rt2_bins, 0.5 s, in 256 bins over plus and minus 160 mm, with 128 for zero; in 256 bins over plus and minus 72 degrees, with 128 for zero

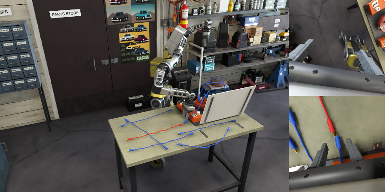R 345 -411 73, -16 -16 -97, -69 73 0, 46. L 325 360 520, 0 0 -100, 0 -100 0, 110. Base. Camera 787 -2089 1151, -39 80 -45, 91 42 -4

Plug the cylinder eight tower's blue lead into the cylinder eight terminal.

0 128 128 98 125 131 130 198 128 128 128 128 128 128 0 128 128 128
